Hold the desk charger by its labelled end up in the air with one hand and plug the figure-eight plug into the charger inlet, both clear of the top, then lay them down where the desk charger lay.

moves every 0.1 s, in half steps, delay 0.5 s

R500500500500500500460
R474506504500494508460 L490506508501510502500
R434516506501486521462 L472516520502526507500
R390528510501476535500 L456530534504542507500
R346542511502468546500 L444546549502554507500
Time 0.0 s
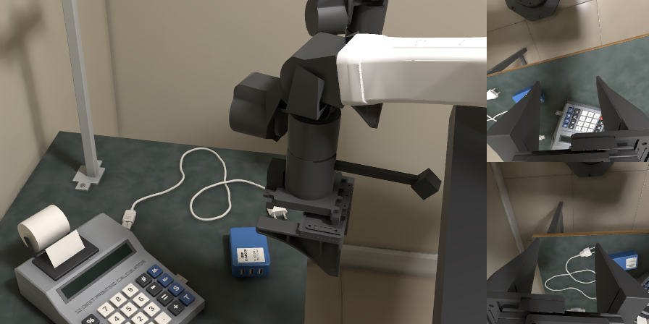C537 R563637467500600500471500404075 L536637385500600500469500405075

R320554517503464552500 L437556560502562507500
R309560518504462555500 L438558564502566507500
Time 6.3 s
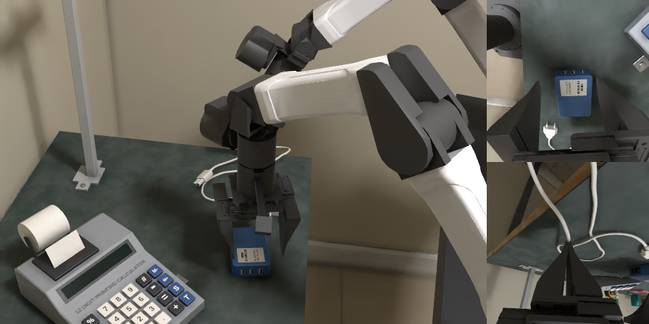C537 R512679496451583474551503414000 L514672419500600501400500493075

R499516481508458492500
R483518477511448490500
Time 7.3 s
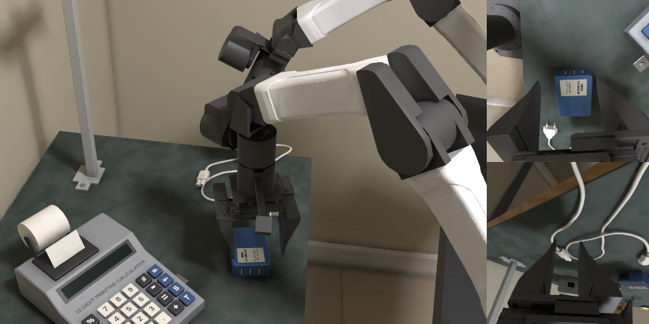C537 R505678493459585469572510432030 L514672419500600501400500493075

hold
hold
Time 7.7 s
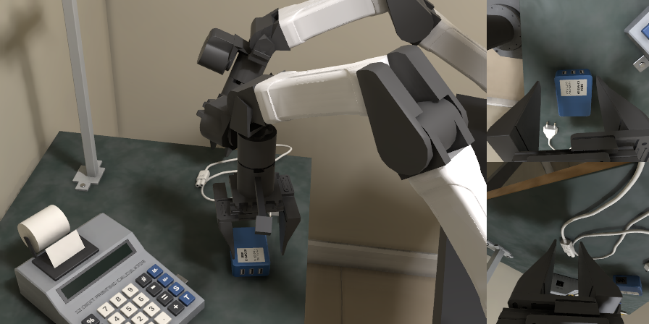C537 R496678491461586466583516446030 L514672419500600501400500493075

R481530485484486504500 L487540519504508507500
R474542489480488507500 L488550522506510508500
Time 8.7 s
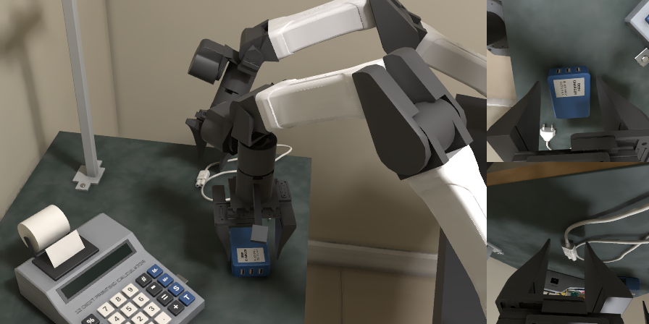C537 R491683488463582457587514453046 L512677422496600505400496496075

R500530459
R505530472500498494500
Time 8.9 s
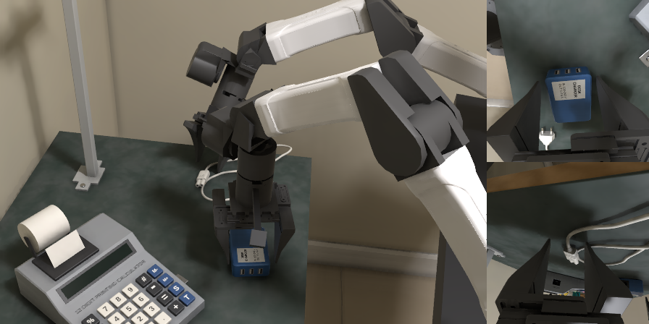C537 R490684488462581456586514452046 L512680423495600505400495496075

R509530488
hold
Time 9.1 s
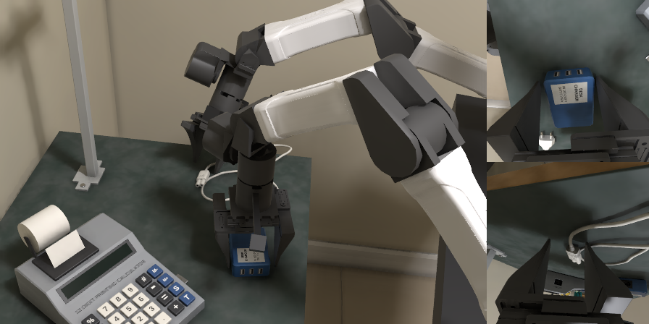C537 R489684486462581456586514451046 L512683424496600505400496496075

L497512510
hold
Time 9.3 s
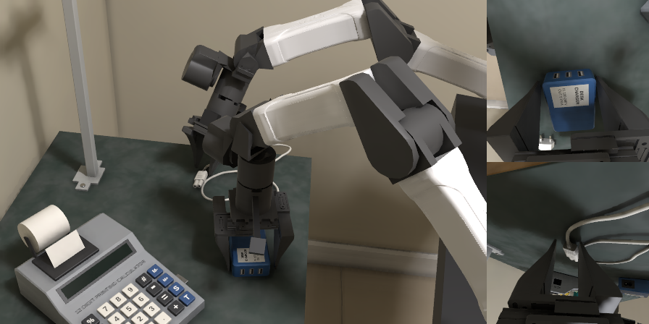C537 R488684483462581456586515452030 L512684424495600505400496496075

hold
R527536491492488492504
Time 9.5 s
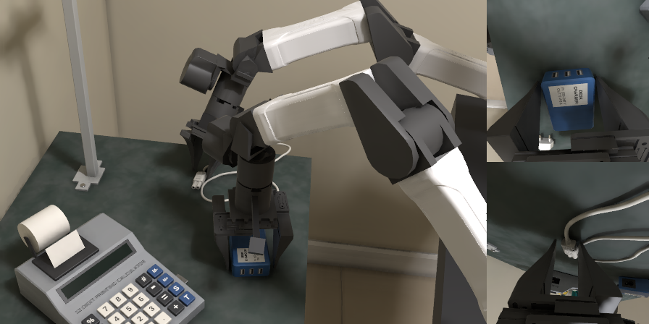C537 R487684481462581455587515453030 L512684424495600506400495496075

R536542482486476490500
R528536480483470495500
R515528481484472498500
R507526487488480499500
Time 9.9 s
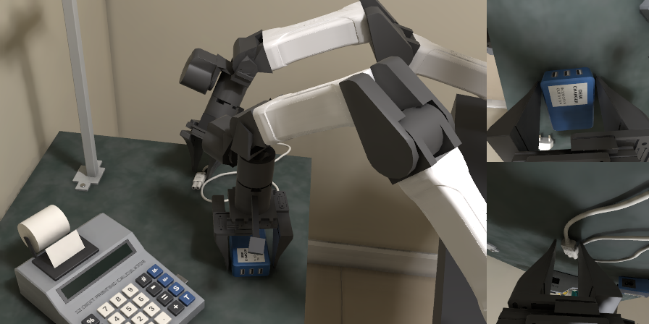C537 R487684481462581455587515453030 L512684425495600506400495496075

R507526489
hold
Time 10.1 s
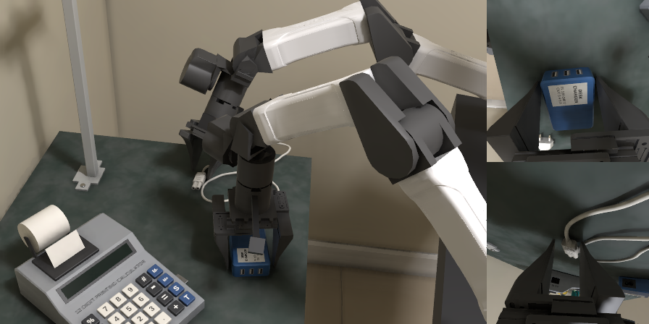C537 R487684481462581455587515453034 L512684425495600506400495496075

hold
R512532485496494493494 L498512508500498500460
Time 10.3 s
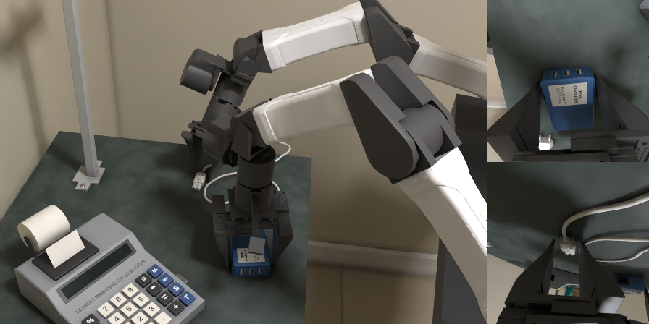C537 R488684480464579450590515459034 L512684425495600506400495496075

R516536477496494493466 L498512508500498500460
R516538477 L498512508500498500460
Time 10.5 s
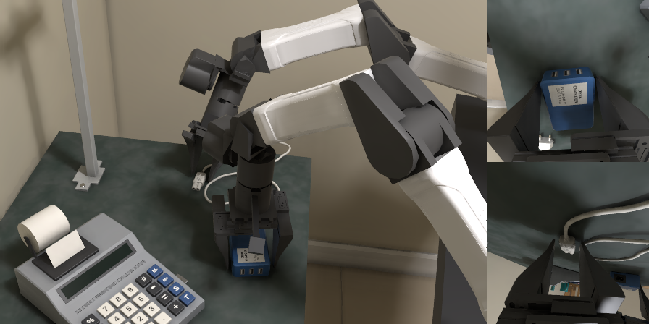C537 R487684480465577447591515462034 L512684425495600506400495496075

L498512508500500500490
L498512508500500500490
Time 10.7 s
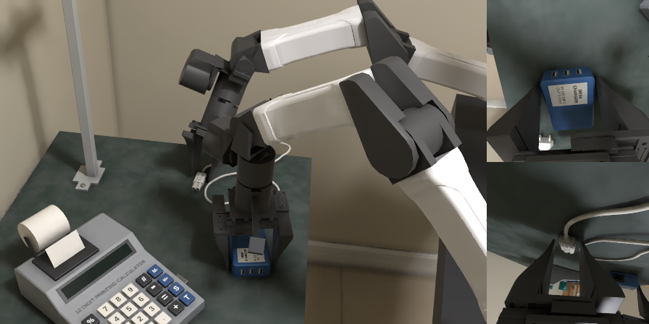C537 R487684479466577446592515463034 L512684425495600506400495496075

R521532483496498491500 L494506509501500502490
R530498489488506484500 L473480516509506513500
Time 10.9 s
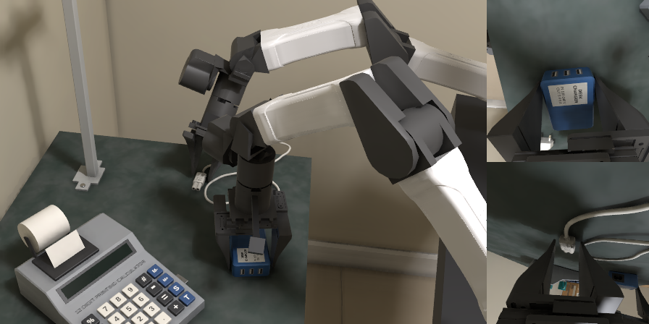C537 R487684479466577446592515464032 L512684425495600506400495496071

R540458496477516477500 L453448523516512525500
R544422499464526470500 L446422525523522537500
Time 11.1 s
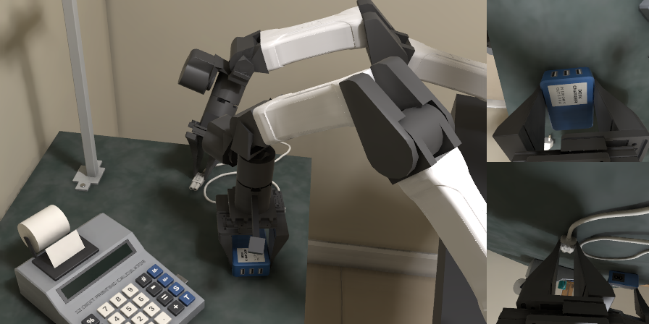C537 R487684478466576445592515464019 L512684425495600506400495496062

R541390500455532466500 L446398531531530547500
R527370499452532471500 L456382532538536551500
R514364502451534475500 L464378536542538552500
R514372502451532475500 L469386537542540552500
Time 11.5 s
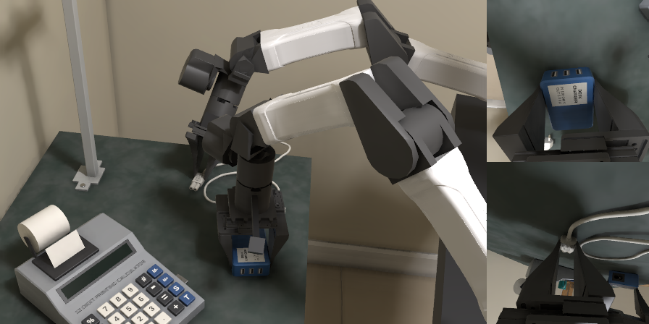C537 R487684478466576445592515464019 L511684425494600506400495496062

R523388498449530472500 L475396539540542552500
R528400495449526472500 L479402542540542552500
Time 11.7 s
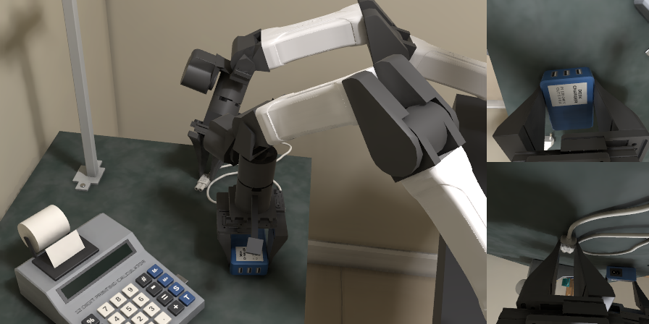C537 R491683478469575441591505458019 L510682425491599509400490500061

R529406493451524475500 L482398545540542554500
R535408493451522475500 L481388549542540554500
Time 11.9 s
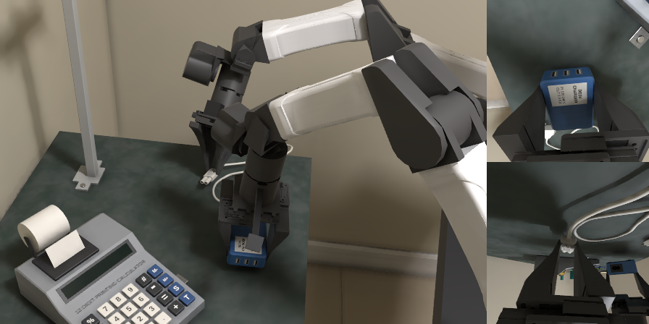C537 R493678479470572437587493451019 L509675425482597517402481507061

R537408493451522475500 L481380555543540557500
R541410492451522475500 L482376561545542557500
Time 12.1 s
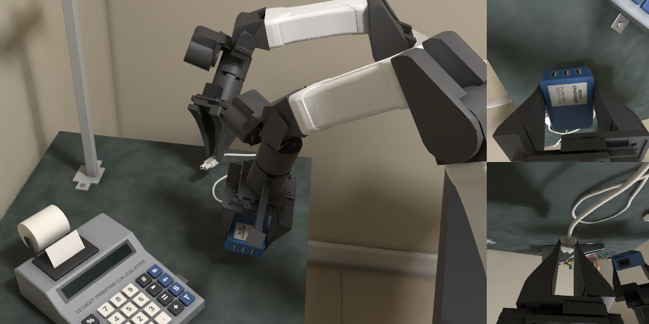C537 R494671480469567432582484446019 L508669425475593526405471513061

R543410493451522475500 L482376568545542557500
R545412493453520475500 L486380569545542557500
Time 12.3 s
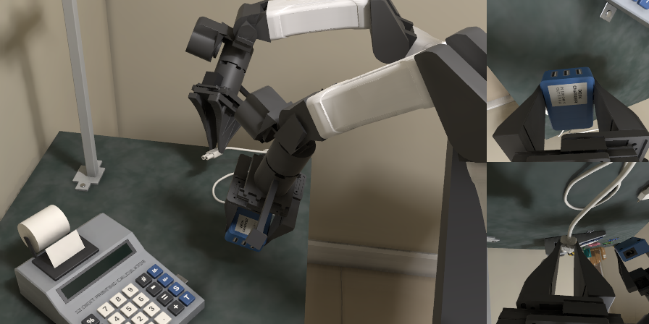C537 R495667480468561428577473443019 L509665426469589534409462518061

R545412493452520477500 L488380569543542559500
R544414491452520477500 L492380568543540559500
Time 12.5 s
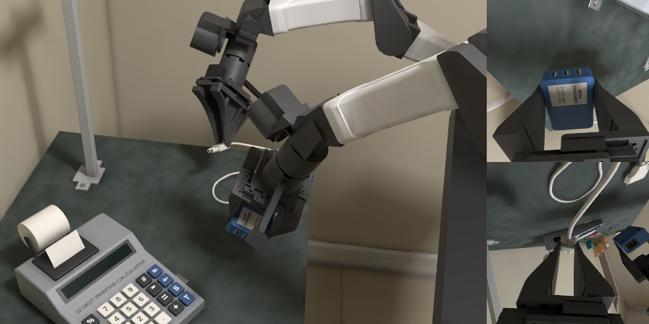C537 R499664480469557424572461442019 L509660426465584542415453523061

R544414489450520477500 L496378571544540559500
R542412488450518477500 L499384574544542559500
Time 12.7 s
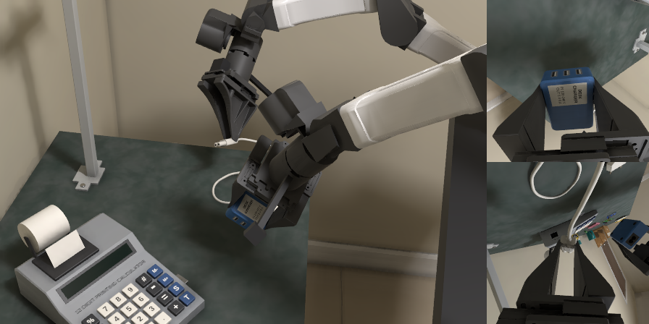C537 R502660480469551420565449443019 L509654428460576551422442525061

R537410487452518479500 L504394578544544559500
R535404486451518483500 L509398577544546561500
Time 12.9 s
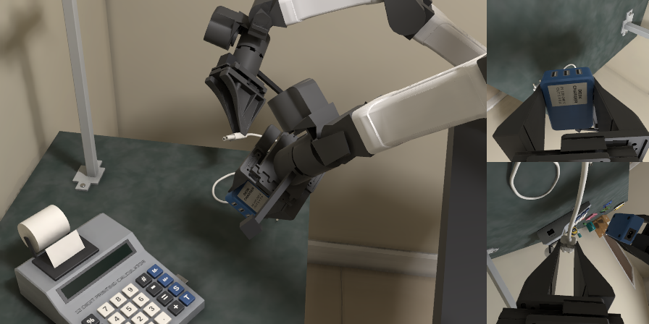C537 R506657480469546417557439445019 L509650431458568560431433527061

R537398487450518485500 L513398578544546561500
R541388486452518487500 L516404574544544561500
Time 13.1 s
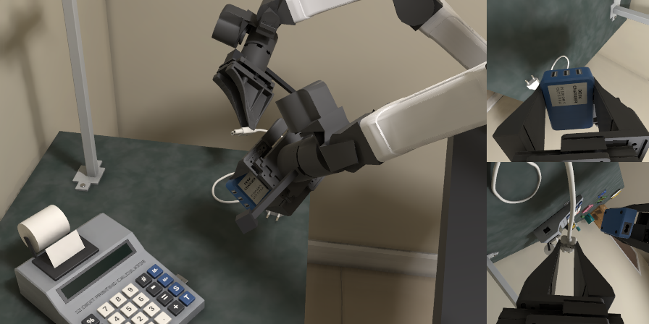C537 R511654480468540414549429449019 L509646434457560567439426528061

R548380484451516489500 L518410573542544561500
R560380476452514487500 L519412569543542559500
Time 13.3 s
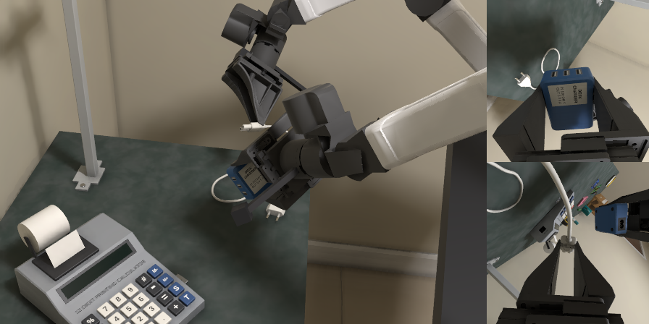C537 R515651479466533412541421455019 L509642437457551574449418527061

R573388467452514485500 L517410569543540559500
R574420463456512478500 L513422570541540558500
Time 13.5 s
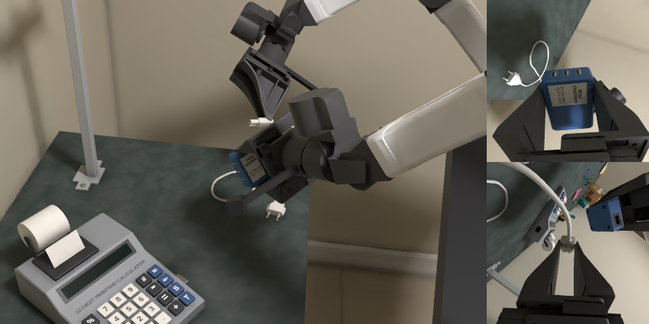C537 R518647477464527411532414461019 L509638441459541581460412525061

R570454461460510473500 L510440571539538556500
R559486457466508471500 L504454565533532546500
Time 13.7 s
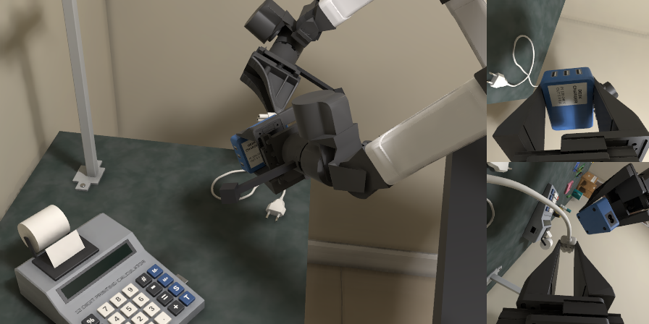C537 R523643476461519410524408470019 L510634445463530588472406521061

R547504454472506472500 L500460554527524538500
R531508463480504480500 L502454533
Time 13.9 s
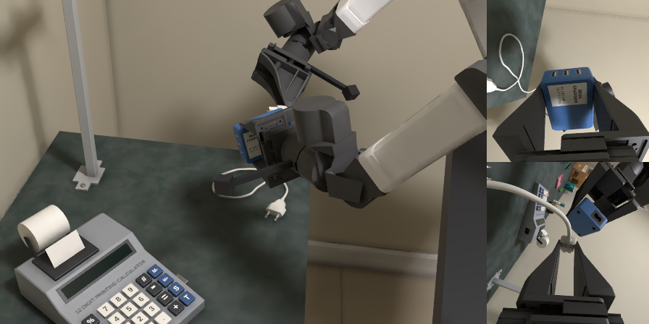C537 R527639474457512410517404479019 L511632449468521592482403516061

R514510477487504486500
L500444515
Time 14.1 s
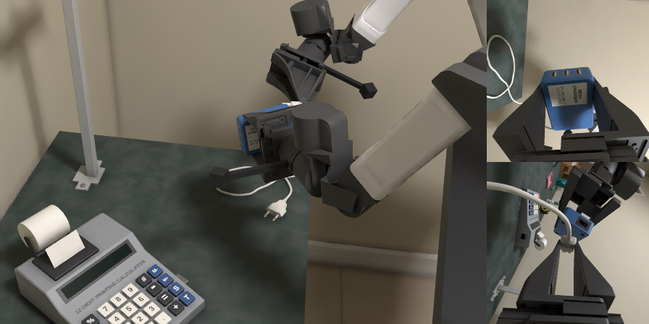C537 R534636471455506411509401489019 L512632453474514595492401512061

R499500498
hold
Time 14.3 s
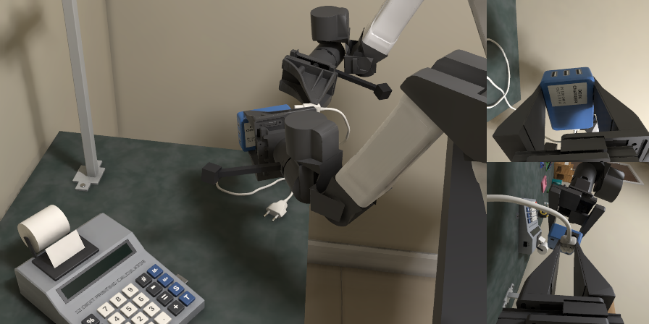C537 R537636470454504411502400495019 L511633456478509597498400509061

hold
hold
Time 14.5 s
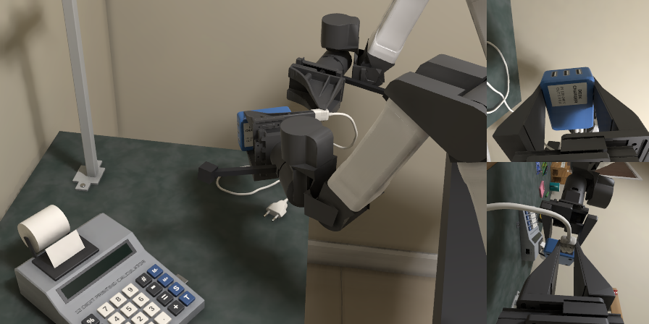C537 R541636465454501411495400501019 L511635459482506598502400506062

R501504498502500507500 L498460508510500517500
R501500498506500516500 L496458507509496521500
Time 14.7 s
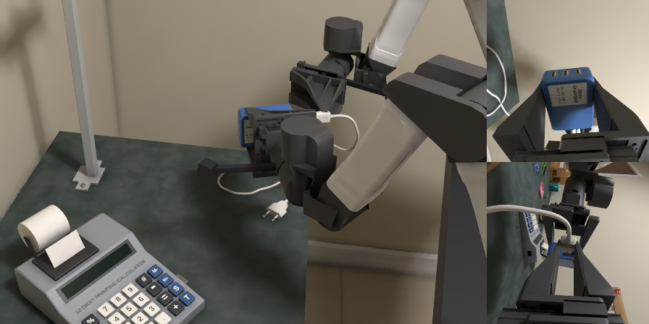C537 R541636465453501412494400503019 L512633459483504599504400504062

R501498498507500520500 L499458510508496523500
R501498498507500520500 L503458511508496523500
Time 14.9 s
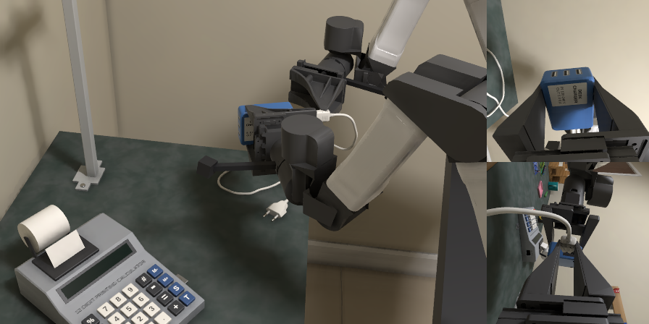C537 R541636465453500412494400503019 L512632460483503599505400504062

R501498498505500514500 L510460517509500521500
L516462519508504517500
R500500500501500504500 L512462516
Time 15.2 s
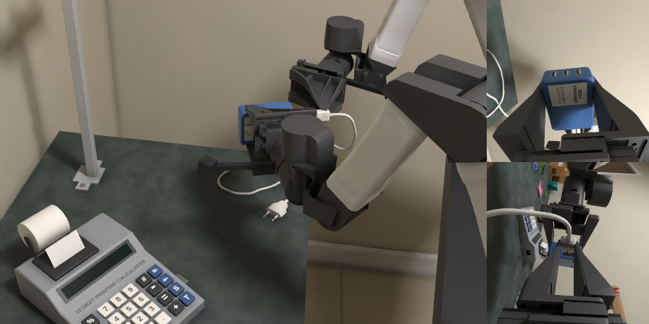C537 R541636465453500412494400503019 L512632460483503599505400504062

hold
hold
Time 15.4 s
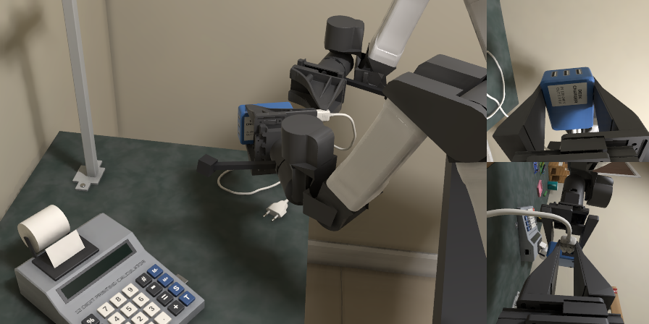C537 R541636465453500412497400502019 L512632460483503598507400504062

L500464506510500511500
hold
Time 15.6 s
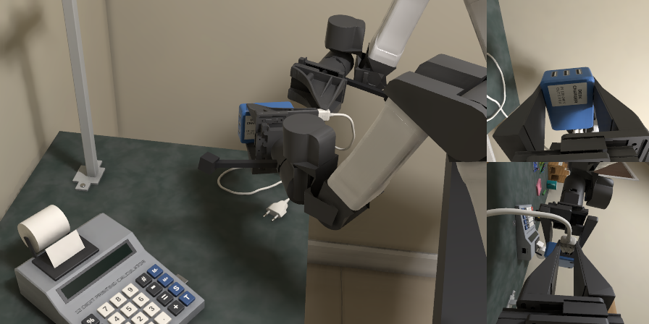C537 R541635465453499412501400501019 L512632460482503598510401504062

R501502498
R499500498 L502464507
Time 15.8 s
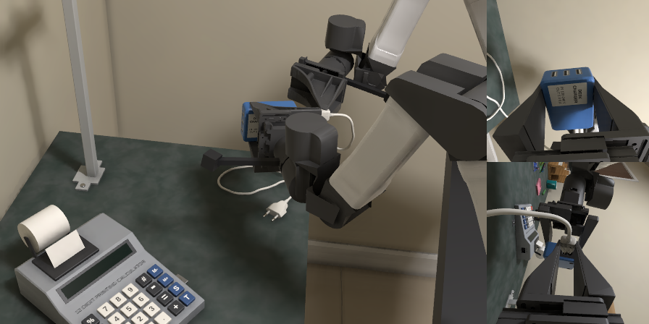C537 R541635465453499412501400500019 L513632461484503599511401504062

R491500502499504502500 L506460510510502515500
R484498504499508502500 L512456511509504519500
L515456514
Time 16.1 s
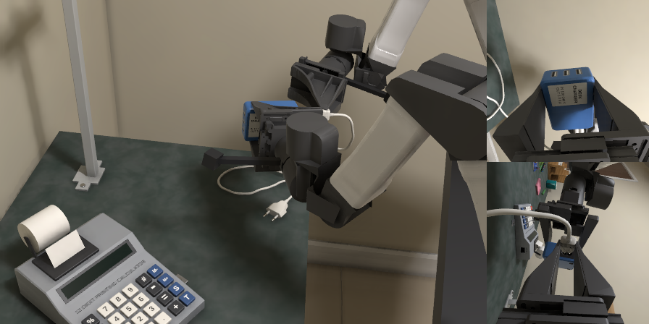C537 R541635465453499412502400500019 L514632462484503599511401504062

R487498501 L515456514510504517500
R492498500 L513456514
R492498500 L512458511511504513500
R484496504499508502500 L521462514509508513500
R477494508499512502500 L534466519510514511500
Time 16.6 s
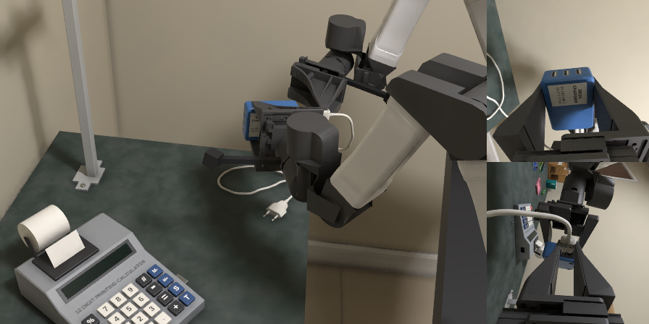C537 R541635465452499412502400500019 L514631462484503599512401504062

R475494510 L536466520510516511500
hold
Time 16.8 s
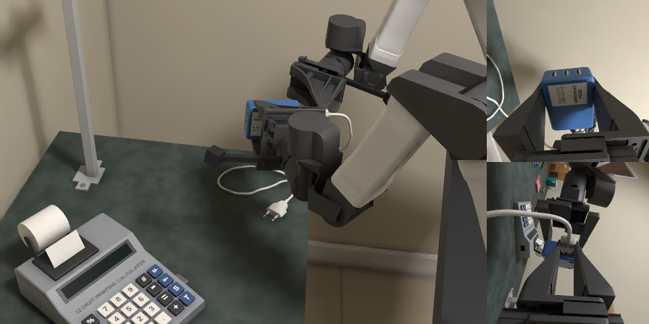C537 R540635466451499413502400500019 L515631463485503599513401505062

L533466517
R478494505499510502500
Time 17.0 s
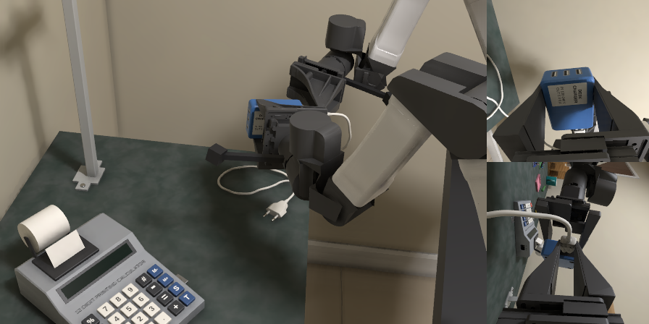C537 R540635466451499413502400500019 L516631463486503599514401505062

hold
hold
R457488516499522504500 L570472531508530510500
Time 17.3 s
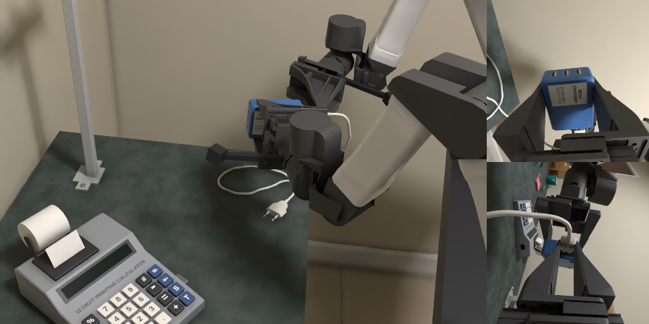C537 R539635466450499414502400500019 L516631463486502599514401504062

R433482526498534506500 L609478543506544508500
R412476537497544510500 L646484551505560505500
R392468548497556512500 L680490555501574502500
R373462560496566514500 L712500558500590500500
R356456570494576515500 L741510557498604499500
R338448582494588517500 L777518556497618497500
R322442596491598518500 L812526555495632495500
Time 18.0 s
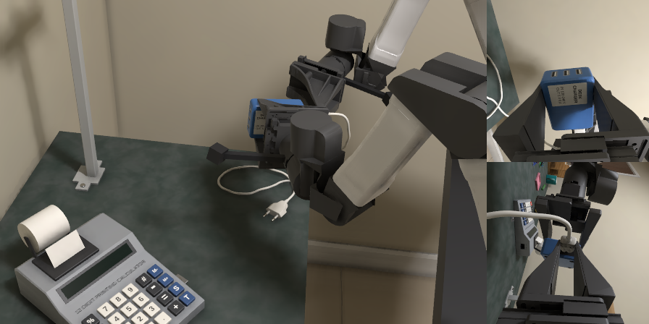C537 R539635466449499414502400500019 L517631464487502599514401504062

R308434609490610522500 L847532550493648494500
R297426620488618524500 L873536546490660491500
